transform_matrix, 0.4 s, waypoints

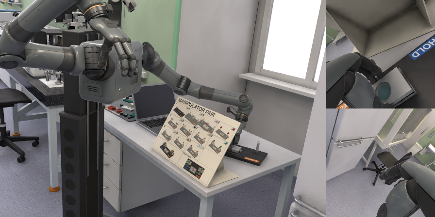R 338 -446 533, 0 0 -100, 98 -19 0, 96, tips 17 -13 122, 29 106 123, 6 107 125, -18 107 121. L 548 341 41, 0 0 -100, 12 99 0, 50, tips 17 -14 124, 27 -80 125, 6 -81 125, -14 -43 57. Base. Camera 814 -1224 715, -37 88 -31, 91 41 7
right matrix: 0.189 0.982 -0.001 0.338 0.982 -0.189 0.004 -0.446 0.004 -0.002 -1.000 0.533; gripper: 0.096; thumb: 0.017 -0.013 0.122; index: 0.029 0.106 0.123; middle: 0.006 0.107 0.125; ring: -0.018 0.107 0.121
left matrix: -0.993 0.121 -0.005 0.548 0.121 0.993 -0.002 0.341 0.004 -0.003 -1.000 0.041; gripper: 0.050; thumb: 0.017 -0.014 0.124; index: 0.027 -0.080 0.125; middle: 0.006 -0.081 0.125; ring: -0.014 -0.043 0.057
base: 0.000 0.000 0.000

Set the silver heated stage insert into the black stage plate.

right matrix: 0.189 0.982 -0.002 0.338 0.982 -0.189 0.005 -0.446 0.005 -0.003 -1.000 0.532; index: 0.029 0.106 0.124
left matrix: -0.992 0.128 0.002 0.548 0.128 0.992 0.004 0.339 -0.002 0.004 -1.000 0.041; gripper: 0.036; thumb: 0.019 -0.037 0.120; index: 0.026 -0.069 0.124; middle: 0.006 -0.071 0.122; ring: -0.013 -0.042 0.057
